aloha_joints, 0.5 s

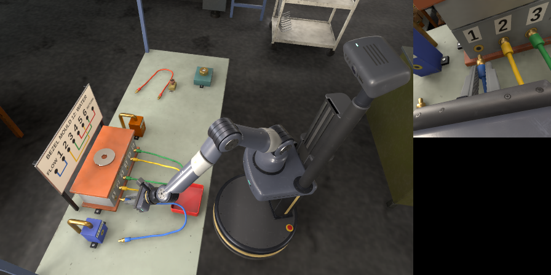R joints -19 60 71 -93 30 -64, 742 119 901, 80 -25 -55, -30 -95 0, 15. Torso joints 503. Base. Camera 523 639 1975, -13 -60 -79, -99 16 4
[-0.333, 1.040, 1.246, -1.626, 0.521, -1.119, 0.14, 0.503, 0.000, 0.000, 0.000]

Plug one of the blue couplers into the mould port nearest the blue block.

[-0.312, 1.068, 1.180, -1.573, 0.504, -1.194, 0.00, 0.503, 0.000, 0.000, 0.000]
